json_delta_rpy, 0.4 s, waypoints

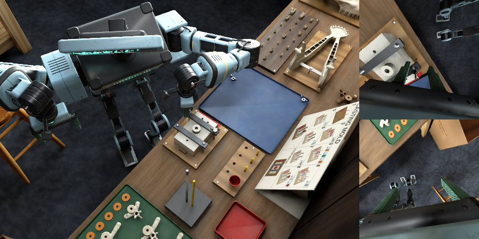R 381 -322 279, 0 0 -100, 0 -100 0, 110. L 394 144 116, 0 -1 -100, -92 39 0, 46. Base. Camera 1021 -187 1201, -47 22 -85, 45 89 -1

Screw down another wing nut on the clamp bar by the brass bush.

{"right": {"position": {"x": -0.3, "y": -0.2, "z": -0.2}}, "left": {"position": {"x": -31.1, "y": 32.3, "z": 2.0}, "rotation": {"roll": 0.0, "pitch": 0.1, "yaw": 0.1}}, "base": {"forward": -0.1, "left": 0.0, "turn_left": 0.0}}
